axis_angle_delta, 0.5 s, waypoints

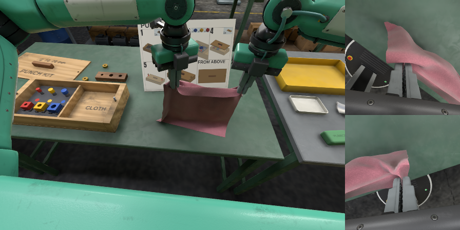R 476 -168 1017, -1 1 -100, -18 -98 0, 3. L 478 35 1019, -1 0 -100, 51 -86 0, 3. Base. Head 6 53. Camera 129 7 1321, 60 6 -80, 10 -100 0

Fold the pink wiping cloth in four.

right position: 6.0 0.1 -5.0; rotation: -0.16 -0.98 -0.13 0.5; gripper: 0.5
left position: 6.0 0.1 -5.0; rotation: -0.05 -0.28 -0.96 0.6; gripper: 0.5
base: 0.0 0.0 0.0
head: -0.1 0.0
